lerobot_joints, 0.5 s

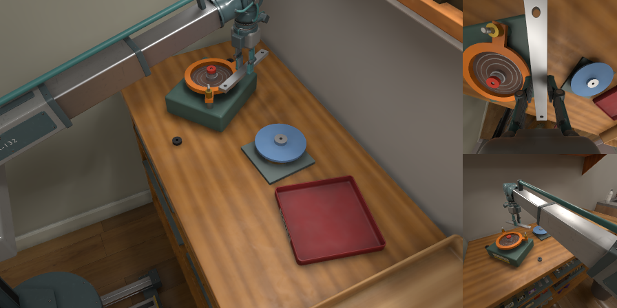R joints -8 101 201 201 0 -101 -21, 889 118 180, 0 0 -100, 49 -87 0, 26. Torso joints 614. Base. Camera 419 -774 916, 28 60 -75, 90 -44 -1
{"j1.pos": -7.9, "j2.pos": 101.0, "j3.pos": 201.3, "j4.pos": 201.3, "j5.pos": 0.2, "j6.pos": -101.0, "j7.pos": -21.1, "grip.pos": 27, "t1.pos": 613.7, "forward.pos": 0.0, "left.pos": 0.0, "turn_left.pos": 0.0}

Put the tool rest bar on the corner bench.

{"j1.pos": -3.4, "j2.pos": 92.6, "j3.pos": 218.2, "j4.pos": 218.2, "j5.pos": 0.1, "j6.pos": -92.4, "j7.pos": -11.1, "grip.pos": 0, "t1.pos": 613.8, "forward.pos": -0.1, "left.pos": 0.0, "turn_left.pos": 0.0}
